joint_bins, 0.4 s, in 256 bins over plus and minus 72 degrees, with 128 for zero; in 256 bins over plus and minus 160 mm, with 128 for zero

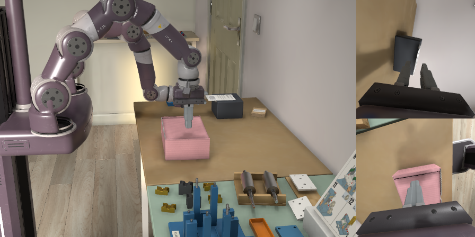R joints -15 29 10 95 -1 46 -75, 473 -81 120, 0 -1 -100, -100 0 0, 0. L joints 23 32 57 79 -23 -71 -85, 587 326 79, 99 3 -14, 14 1 99, 28. Torso joints 603. Base. Camera 302 -1457 646, 9 93 -34, 100 -10 1

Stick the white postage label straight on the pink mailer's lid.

128 128 128 128 128 128 128 0 127 133 126 122 129 127 128 76 128 128 128 128
